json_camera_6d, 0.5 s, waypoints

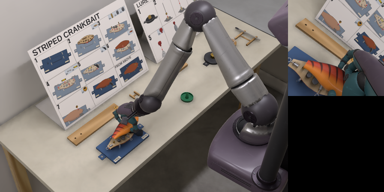R -71 120 1763, 0 71 71, -73 -48 48, 33, tips 15 14 111, 15 79 110, 6 45 63, -10 43 56, -22 42 51. Base. Camera 1408, 1 -70 -71
{"arm": {"position": [-0.071, 0.120, 1.763], "rotation": [-0.681, 0.519, -0.516, -0.732, -0.480, 0.484], "gripper": 0.033, "thumb": [0.015, 0.014, 0.111], "index": [0.015, 0.079, 0.110], "middle": [0.006, 0.045, 0.063], "ring": [-0.010, 0.043, 0.056], "little": [-0.022, 0.042, 0.051]}, "base": [0.000, 0.000, 0.000]}

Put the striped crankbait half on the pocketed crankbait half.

{"arm": {"position": [-0.087, 0.143, 1.753], "rotation": [-0.685, 0.517, -0.513, -0.728, -0.483, 0.486], "gripper": 0.018, "thumb": [0.016, 0.030, 0.108], "index": [0.017, 0.063, 0.105], "middle": [0.006, 0.045, 0.063], "ring": [-0.010, 0.043, 0.056], "little": [-0.021, 0.041, 0.052]}, "base": [0.000, 0.000, 0.000]}
